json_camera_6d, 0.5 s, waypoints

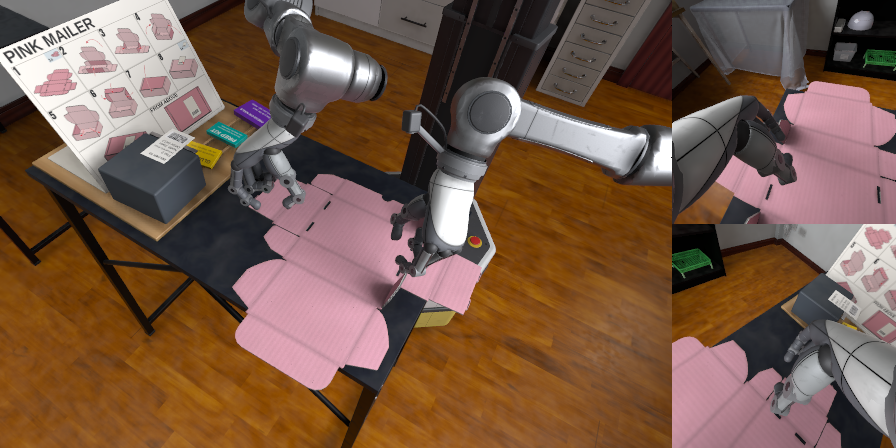R -102 -28 657, 16 81 56, -96 0 29, 23, tips 15 23 122, 17 78 124, 7 47 80, -11 44 71. L 93 38 625, -47 42 78, -14 -91 40, 12, tips 16 -31 122, 18 -71 124, 7 -47 80, -11 -43 71. Base. Camera 1308, 7 -63 -78
{"right": {"position": [-0.102, -0.028, 0.657], "rotation": [-0.234, 0.583, -0.778, -0.958, -0.003, 0.286], "gripper": 0.023, "thumb": [0.015, 0.023, 0.122], "index": [0.017, 0.078, 0.124], "middle": [0.007, 0.047, 0.080], "ring": [-0.011, 0.044, 0.071]}, "left": {"position": [0.093, 0.038, 0.625], "rotation": [-0.873, -0.078, -0.481, -0.139, -0.906, 0.400], "gripper": 0.012, "thumb": [0.016, -0.031, 0.122], "index": [0.018, -0.071, 0.124], "middle": [0.007, -0.047, 0.080], "ring": [-0.011, -0.043, 0.071]}, "base": [0.000, 0.000, 0.000]}

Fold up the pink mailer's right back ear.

{"right": {"position": [-0.102, -0.028, 0.657], "rotation": [-0.234, 0.583, -0.778, -0.958, -0.003, 0.286], "gripper": 0.023, "thumb": [0.016, 0.023, 0.122], "index": [0.017, 0.078, 0.124], "middle": [0.007, 0.047, 0.080], "ring": [-0.011, 0.043, 0.071]}, "left": {"position": [0.091, 0.011, 0.651], "rotation": [-0.808, -0.568, -0.160, 0.429, -0.752, 0.500], "gripper": 0.011, "thumb": [0.016, -0.031, 0.122], "index": [0.017, -0.071, 0.124], "middle": [0.007, -0.047, 0.080], "ring": [-0.011, -0.043, 0.071]}, "base": [0.000, 0.000, 0.000]}
